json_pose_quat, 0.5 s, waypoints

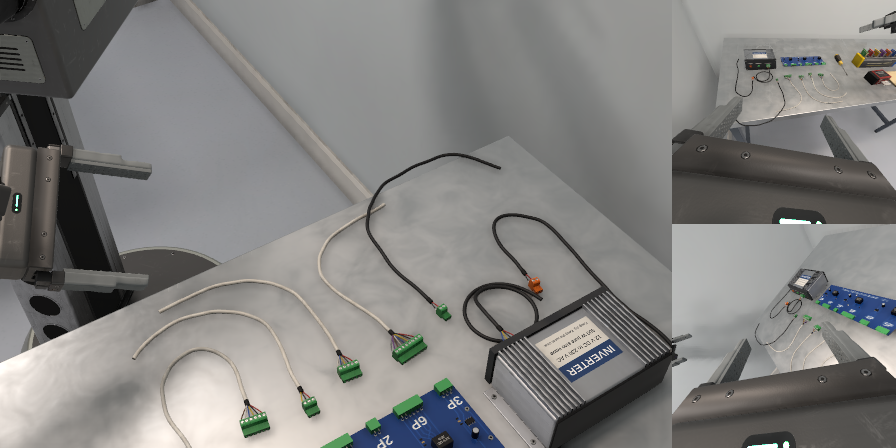R 361 -488 281, 83 38 -41, 20 -88 -42, 99. L 445 36 286, 38 -81 -44, -92 -38 -10, 110. Camera 664 -978 824, -15 68 -71, 98 19 -3
{"right": {"position": [0.361, -0.488, 0.281], "rotation": [0.241, -0.839, 0.021, -0.488], "gripper": 0.099}, "left": {"position": [0.445, 0.036, 0.286], "rotation": [0.259, 0.689, -0.495, 0.462], "gripper": 0.110}}

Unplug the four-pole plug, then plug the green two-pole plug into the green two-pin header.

{"right": {"position": [0.452, -0.450, 0.224], "rotation": [0.145, -0.872, 0.121, -0.451], "gripper": 0.085}}
